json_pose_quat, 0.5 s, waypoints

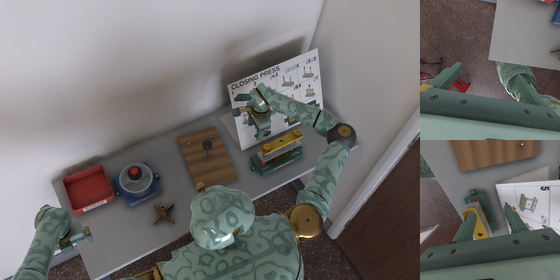R 515 -339 185, 0 0 -100, 100 -3 0, 59. L 335 399 231, 0 0 -100, 0 -100 0, 110. Base. Camera -220 235 1559, 47 -25 -85, -42 -91 3
{"right": {"position": [0.515, -0.339, 0.185], "rotation": [0.001, 0.717, 0.697, -0.002], "gripper": 0.059}, "left": {"position": [0.335, 0.399, 0.231], "rotation": [0.002, -1.000, 0.000, -0.002], "gripper": 0.110}, "base": [0.000, 0.000, 0.000]}

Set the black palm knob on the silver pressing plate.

{"right": {"position": [0.571, -0.168, 0.144], "rotation": [0.003, 0.544, 0.839, -0.001]}, "left": {"rotation": [0.001, -1.000, 0.000, -0.002]}}
